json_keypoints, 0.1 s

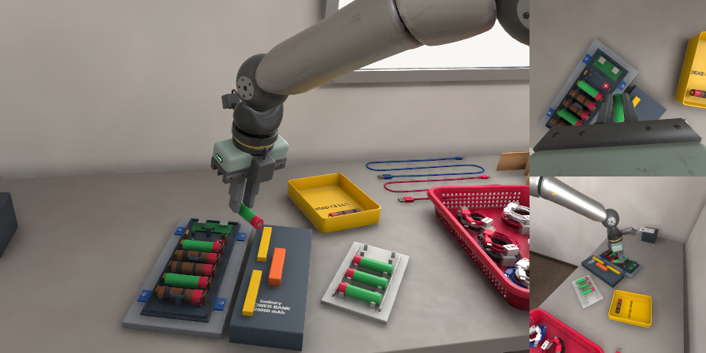R 512 -474 918, 10 -23 -97, -91 -41 0, 16. Camera 604 216 1301, -17 -89 -43, -98 17 3
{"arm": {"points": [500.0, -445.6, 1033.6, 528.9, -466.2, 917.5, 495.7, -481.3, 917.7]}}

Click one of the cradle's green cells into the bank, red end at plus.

{"arm": {"points": [510.6, -452.4, 1033.5, 536.5, -471.8, 917.6, 519.6, -483.2, 917.5]}}
